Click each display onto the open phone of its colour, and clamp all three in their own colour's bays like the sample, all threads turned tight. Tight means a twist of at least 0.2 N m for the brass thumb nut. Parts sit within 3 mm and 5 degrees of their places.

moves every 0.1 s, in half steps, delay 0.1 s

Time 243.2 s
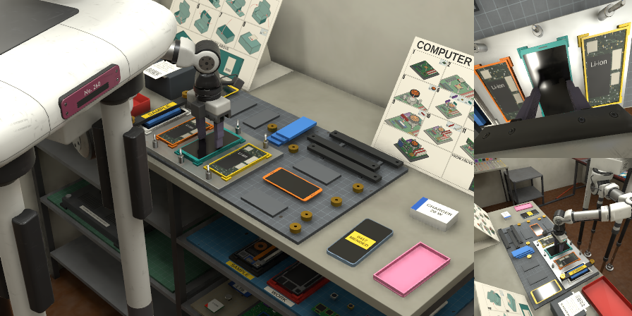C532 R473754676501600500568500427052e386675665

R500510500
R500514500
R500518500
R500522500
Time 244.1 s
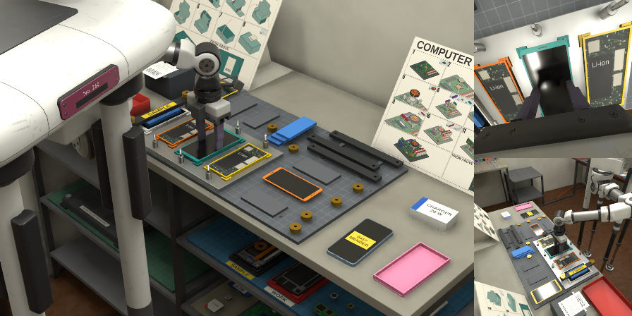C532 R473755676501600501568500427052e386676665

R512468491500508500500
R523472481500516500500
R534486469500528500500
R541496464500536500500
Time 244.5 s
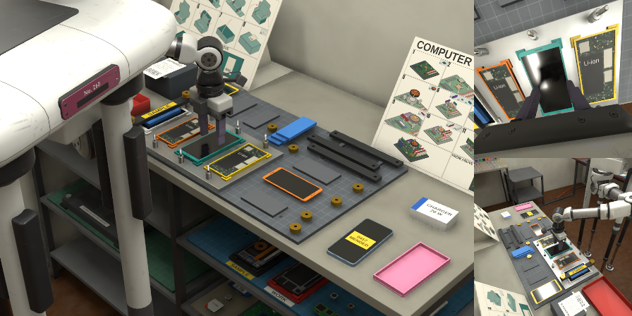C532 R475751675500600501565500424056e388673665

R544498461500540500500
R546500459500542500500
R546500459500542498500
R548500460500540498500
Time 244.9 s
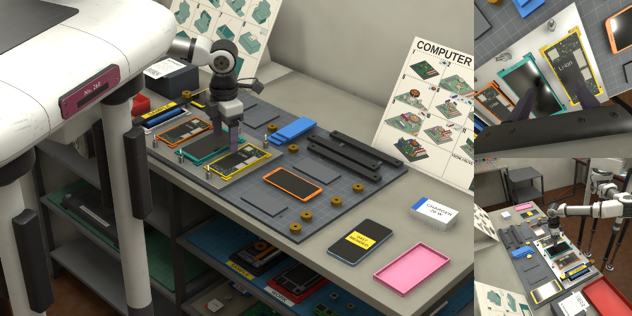C532 R484750667500600500542500409073e396673668

R549500458500540500500
R549500458500540500500
R546500459500540500500
R546500459500540500500
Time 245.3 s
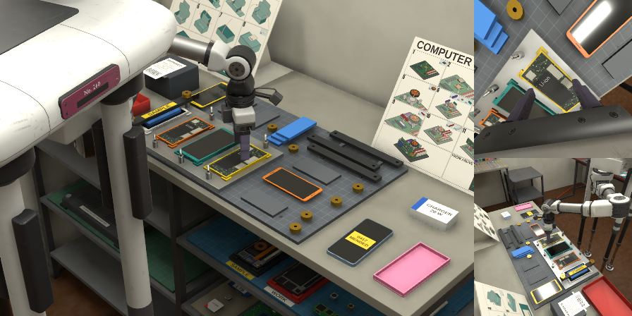C532 R494750659501600501515501401073e406674671

R546500459500542500500
R549500458500542500500
R548500460500540500500
R549500458500540500500
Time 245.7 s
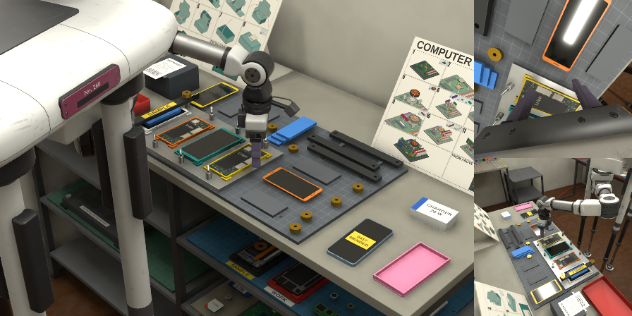C532 R503750650501600501485501401073e418675673

R546500459500540500500
R546500459500540498500
R546500461500540498500
R544502461498540500500
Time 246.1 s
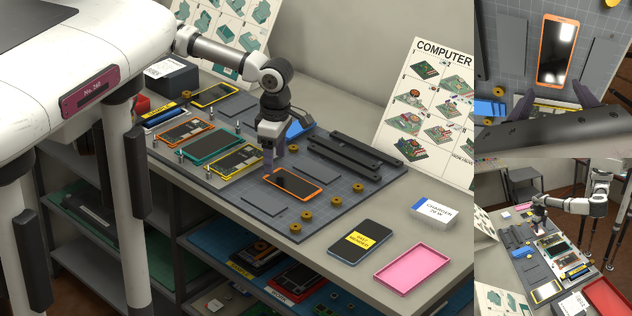C532 R513750642501600501459501409073e430676673

R536508467500540500500
R528516476500538500500
R518518486500530500500
R508518494500522500500
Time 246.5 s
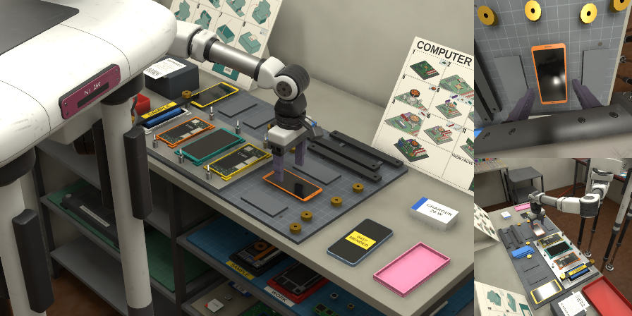C532 R521752635501600500435501424073e440678672

hold
R500504498
hold
hold
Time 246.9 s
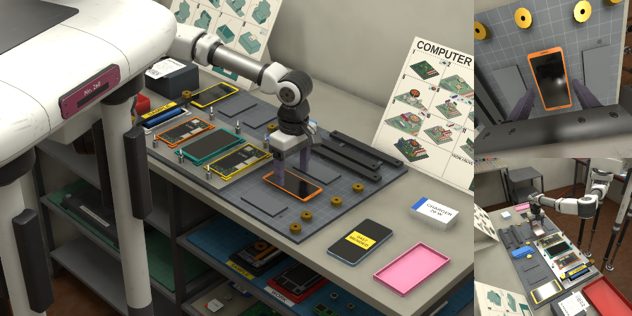C532 R522754635501600500428501431073e441679672

hold
R500514502500502500500
R500526502
R500528502
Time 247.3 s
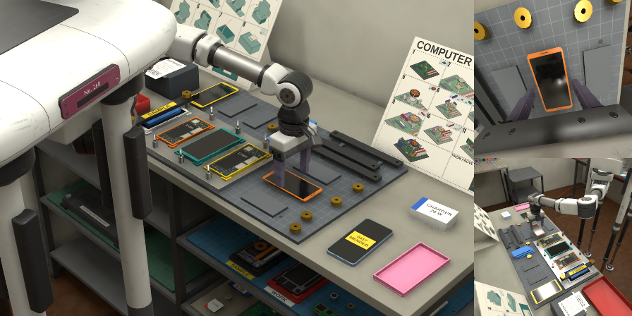C532 R522756635501600500427501431073e441679672

R500520502
R500510500
hold
hold
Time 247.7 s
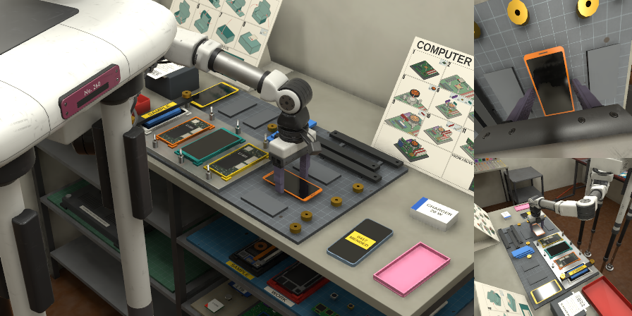C532 R522759635501600500427501431073e442682672

R500500500498500500496
hold
hold
hold
R500500500500500500496
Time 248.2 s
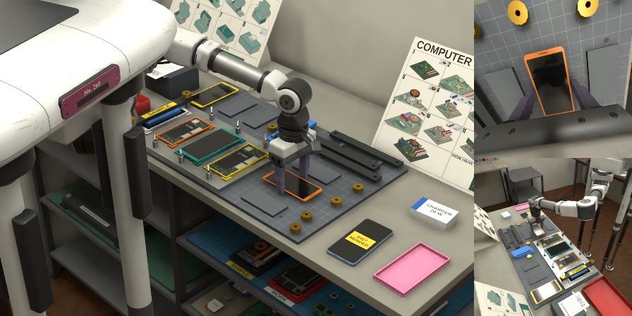C532 R522759635501600500427500431069e441682672

hold
R500500500500500500496
hold
R500500500500500500496
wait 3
R500488500
R500472500e500492498
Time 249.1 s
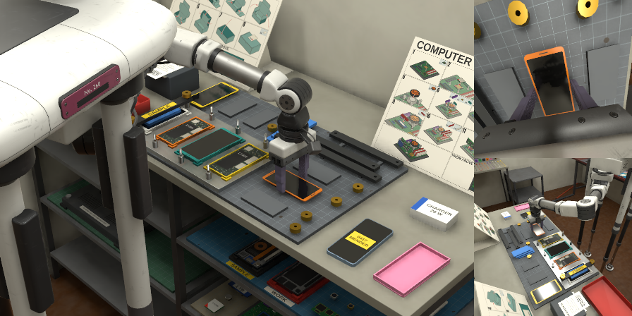C532 R522759635501600500427500431065e441682672

R500448502e494480499
R497432505500498500500e490468498
R484434517500490500500e473464500
R468450530500480500500e456472502
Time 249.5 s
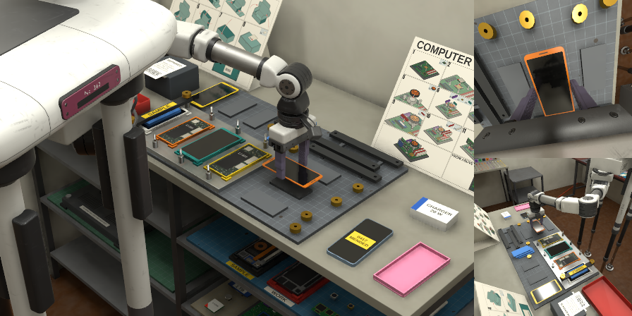C532 R521748636501600500428501431065e440678672

R453474544500470500500e435484505
R443490552500464500500
R438500555500460500500
R437500557500460500500
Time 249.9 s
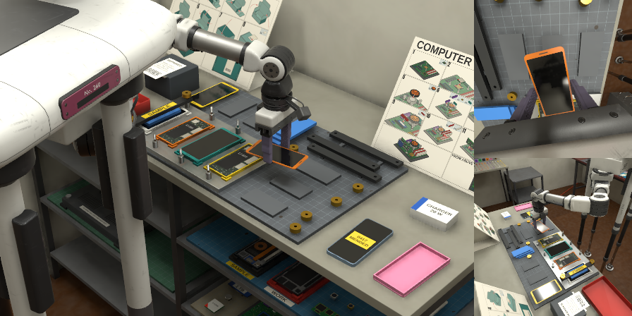C532 R511743645501600500444501417065e428674673

R437500557500460502500
R437500559500460502500
R437500559500460500500
R435500557500460500500
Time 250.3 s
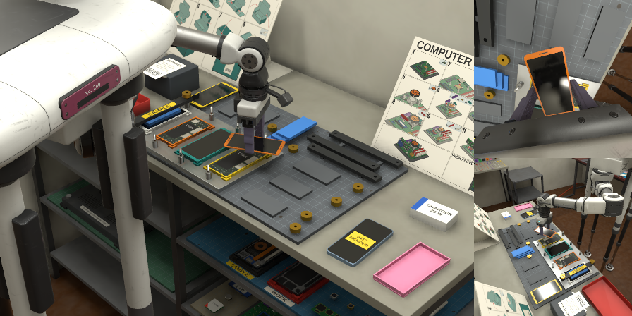C532 R499743656501600500470500405065e412673672

R435500557502460500500
R437502557502460500500
R437502559500460500500
R437500559500460500500
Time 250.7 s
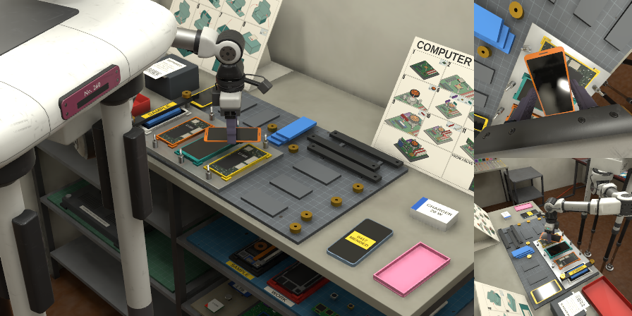C532 R486744668501600501498501400065e398671668

R437500559500460500500
R439500558500460502500
R437500557500460502500
R437500557500462500500e452504477
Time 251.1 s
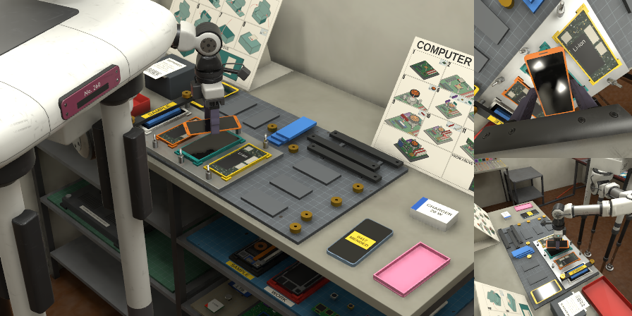C532 R473744680501600500526500403065e386671664

R437500557500462500500e454506477
R440504556500460500500
R450516548502462500500
R461530536502464500500
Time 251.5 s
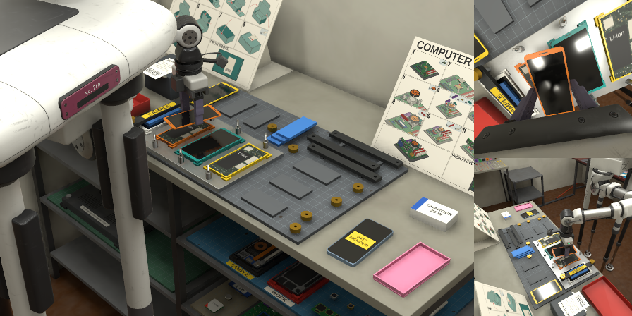C532 R459745692501600501554500416065e376672659

R477540519500472500500
R489542510500480500500
R500534502500488500500
R500522500500492500500
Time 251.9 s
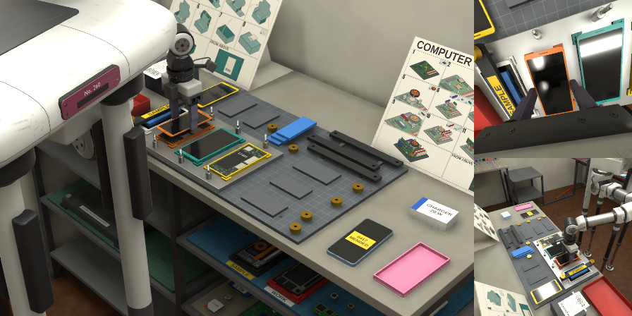C532 R456753695501600501567500425065e375675659

R500510500
hold
hold
R501502496
R501506496502498500500
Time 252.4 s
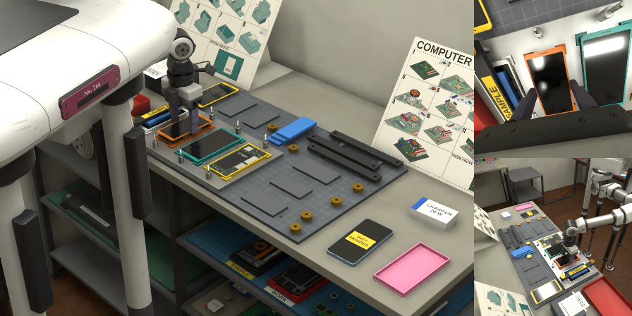C532 R456754695501600501568500427065e375676659

R499510496
R500510498
R500508500
hold
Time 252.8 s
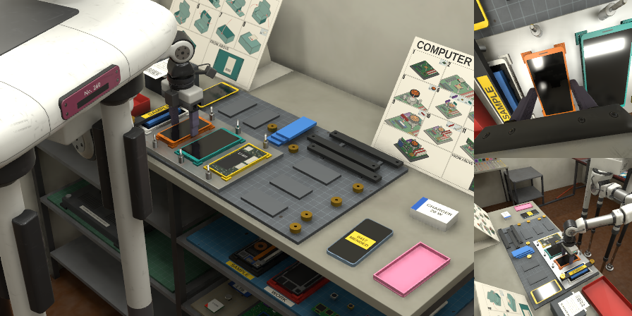C532 R456756694501600502569501427065e375677659

hold
R500502500500500500510
R500502500500500500508
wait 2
R500500500
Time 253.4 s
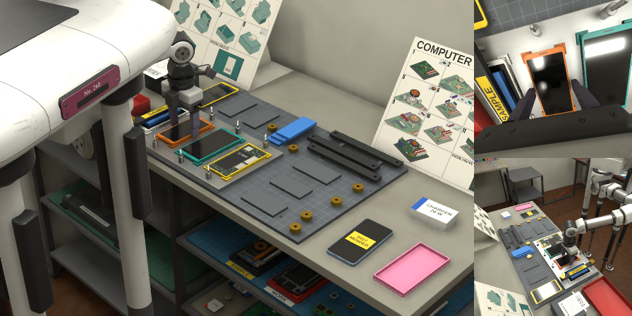C532 R456756694501600502569501427073e375677659

hold
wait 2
R500492500
R500486502498500501496
R500486502
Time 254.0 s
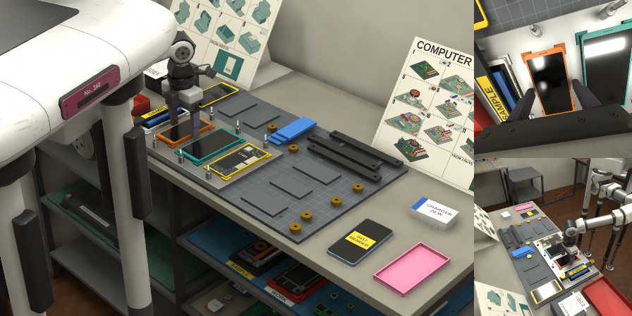C532 R456755694501600502569501427073e375676659

hold
R500498498500500500496
hold
R500500500500500500496
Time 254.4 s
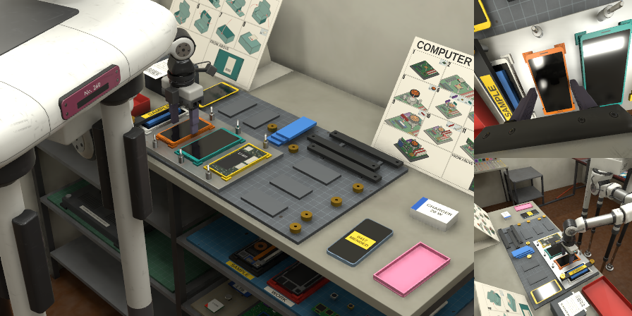C532 R456754694500600501569500427065e375676659

R500502502
R500506500500500500496
R500508500
R500508500500500500496
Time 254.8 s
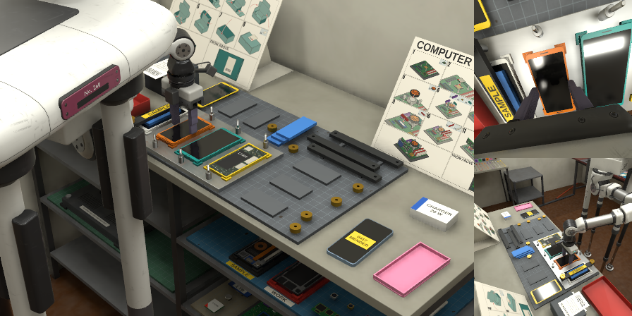C532 R456755694500600501569501427057e376676659

R500508500
R500510500500500500496
R500514498
R500518500500500500496
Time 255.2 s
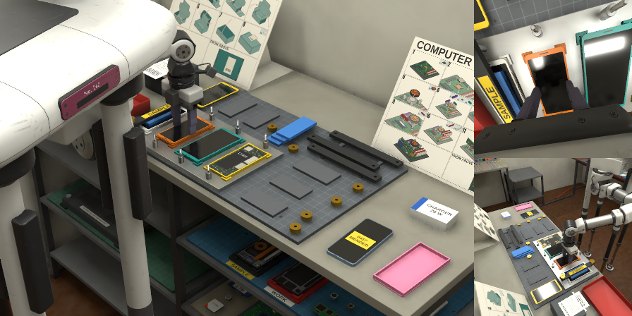C532 R456755695500600501569501427049e376676659

R500522500
R500522500500500500496
hold
R500522500500500500496
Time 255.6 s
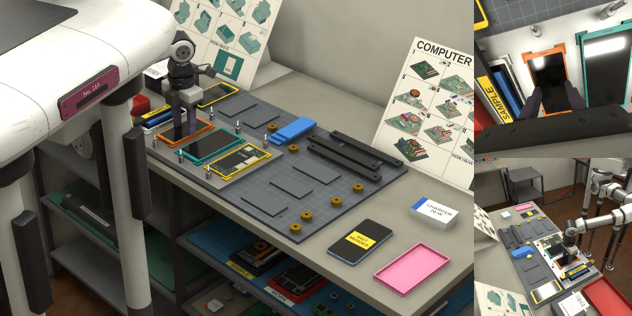C532 R456755694500600502569501427045e376676659

hold
R500522502500498500496
hold
hold
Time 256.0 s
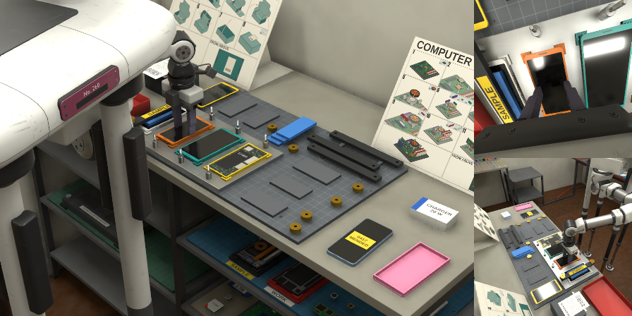C532 R456755694500600501569501427042e376676659

R500498502
R500474502
R503446507500500500500
R505428515500500500540
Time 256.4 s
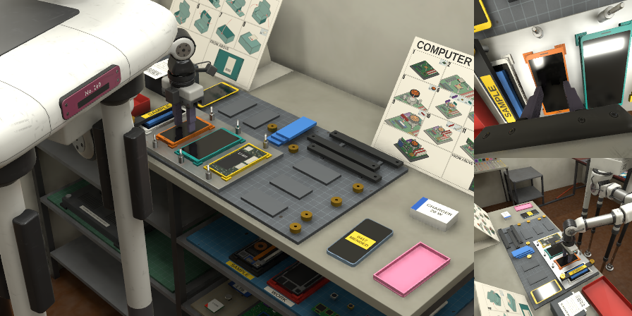C532 R456751695500600501569501428040e375674659

R514442546
R527466580
R534486600
R536496603
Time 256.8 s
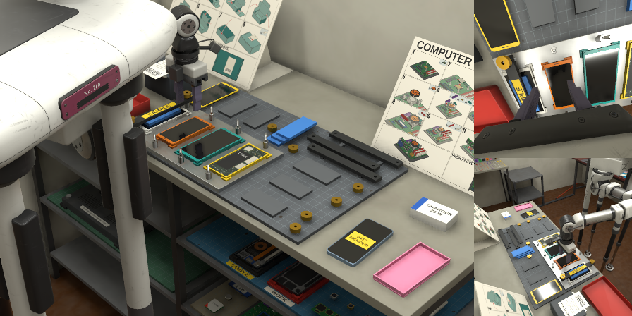C532 R460742706500600501569500428062e380671661

R534500602
R533502604
R535502605
R536502603
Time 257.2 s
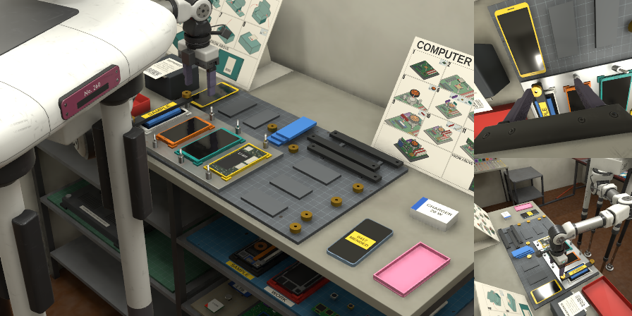C532 R467742729500600500569500428080e400676670

R533506596
R528514584
R519532560
R510546537
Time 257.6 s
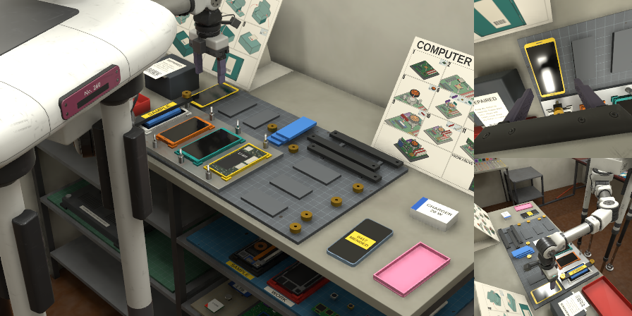C532 R473743744501600500569500428080e415680673

R504550517
R503542507
R500530500
R500520500
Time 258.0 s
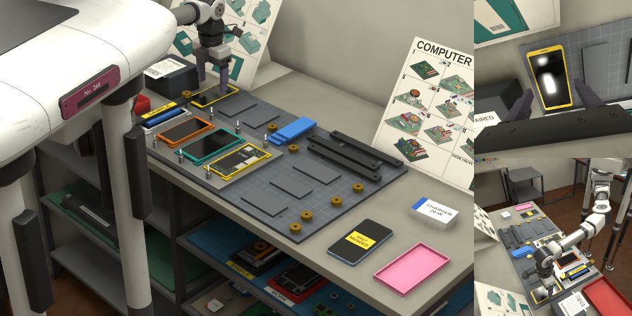C532 R474752748500600500569500428080e422686674

R500510502
hold
hold
hold
R498512500
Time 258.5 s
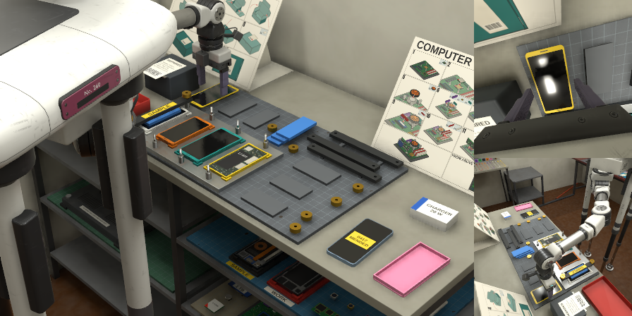C532 R474754748500600501569500428080e422687674

R496524499500502500500
R496526499
R498520500
hold
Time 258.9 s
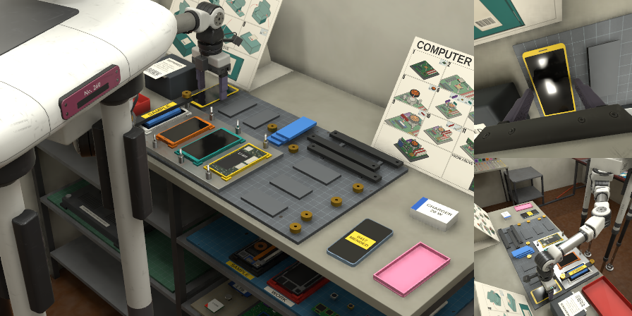C532 R473758748500600501568500427080e422689674

hold
hold
R500500500500500500496
hold
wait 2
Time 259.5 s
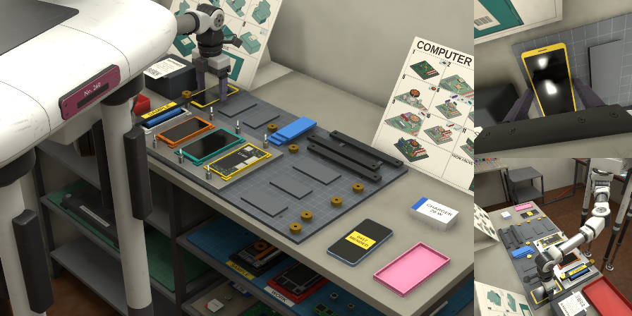C532 R473759748500600501568500427076e422689674

R500500500500500500496
hold
R500500500500500500496
hold
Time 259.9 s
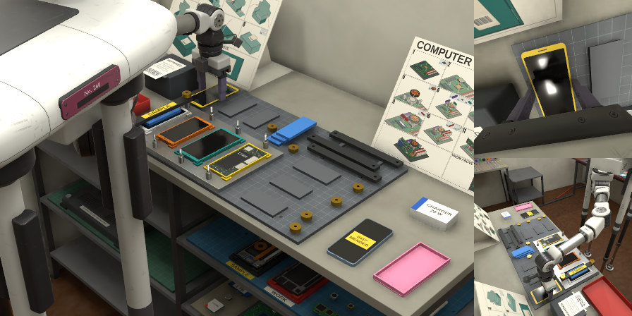C532 R473759748500600501568500427071e422689674

R500500500500500500496
hold
hold
R500500500500500500505
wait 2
R500488500
R500472500
R500446500
R502430492
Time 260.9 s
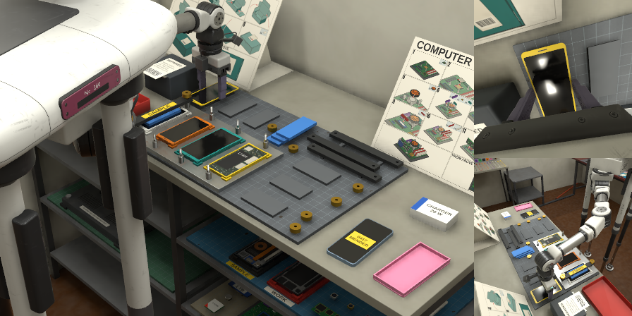C532 R473757748500600501568500427071e421688674

R506428466
R511440435
R517466408
R519488393
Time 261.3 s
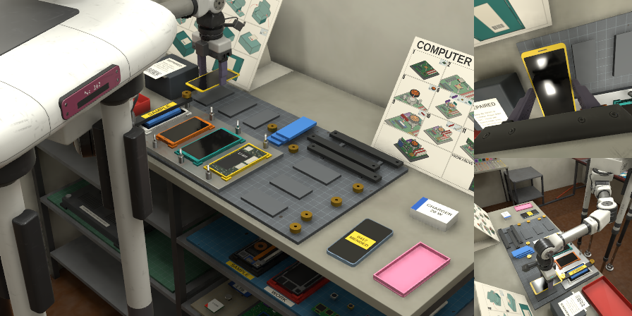C532 R474743741500600501568501427071e415680673

R520500388
R520500386
R522500386
R520500386
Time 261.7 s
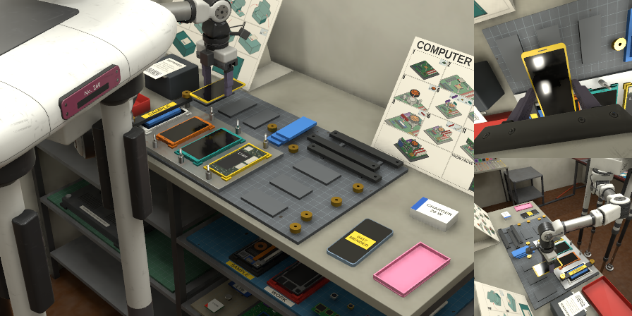C532 R478742720500600502568501427071e403674670

R520502388e477494493
R520502388e485494494
R522502388
R522500386
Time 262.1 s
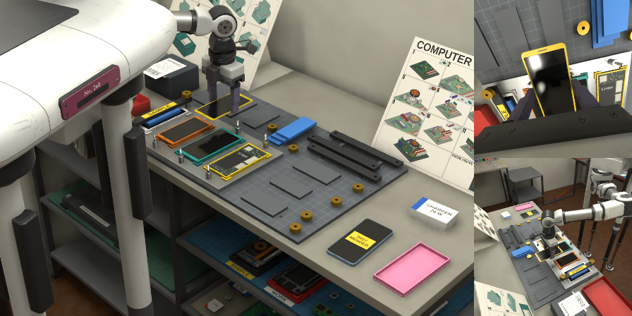C532 R482742697500600501568501427071e398672668

R520500386
R520500390
R520502396
R518506406
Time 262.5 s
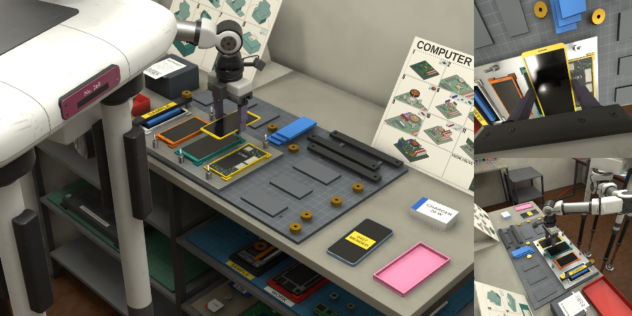C532 R487742674500600502568501427071e398668668

R513524427
R509540451
R504548474
R502542490
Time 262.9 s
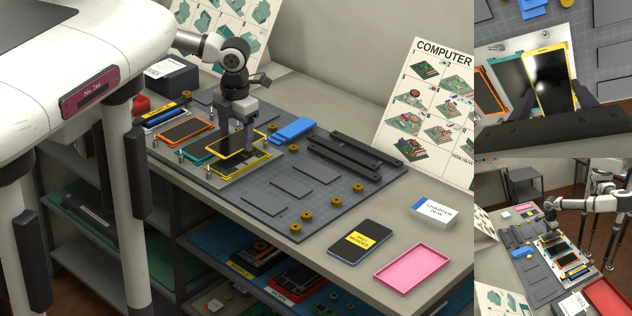C532 R490746659500600501568501427071e402669669

R500532498
R500520500
R500510500
hold
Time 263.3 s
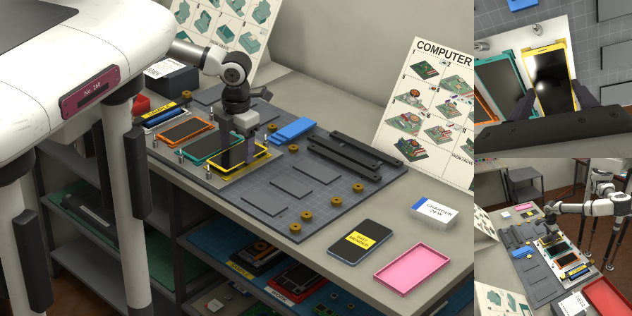C532 R490753658500600501568500427071e403672670

hold
hold
R500504502
R501508502
R501512502
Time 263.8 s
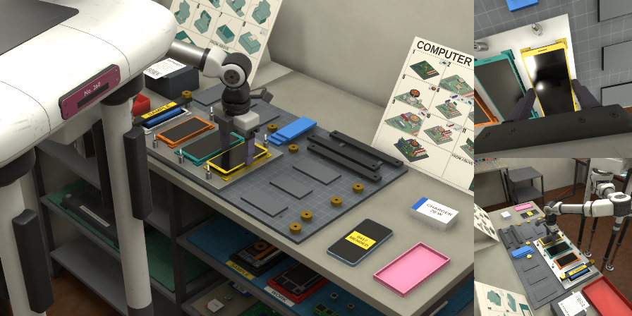C532 R490754658501600501568500427071e404673670

R502510500
R500508500
hold
hold
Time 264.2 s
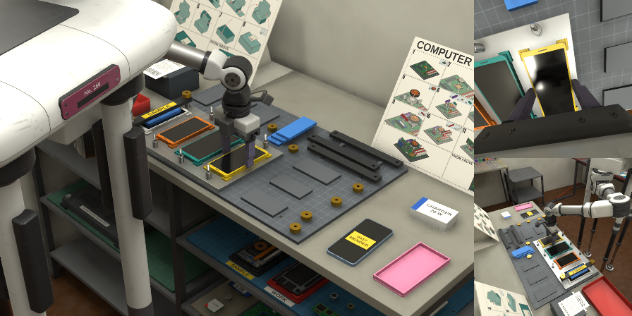C532 R490756658501600501568500427071e404673670

R500500500500500500510
R500500500500500500508
hold
hold
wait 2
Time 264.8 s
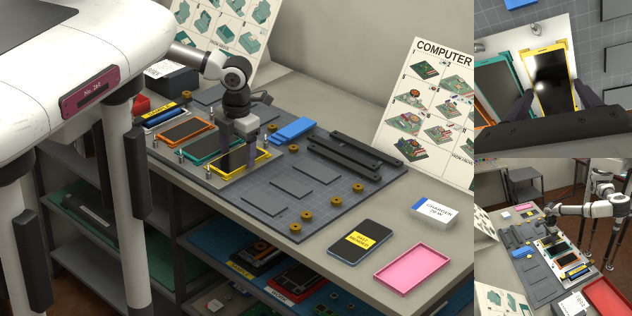C532 R490756658501600501568500427079e404673670

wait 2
R500492500
R500486500500500500496
R500488500
R500494500
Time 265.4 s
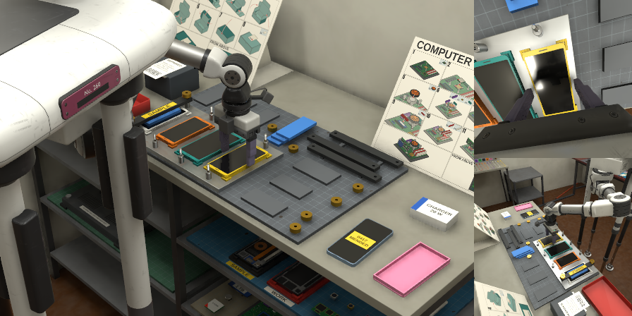C532 R490754658501600501568500427079e404673670

hold
hold
R500502500500500500496
hold
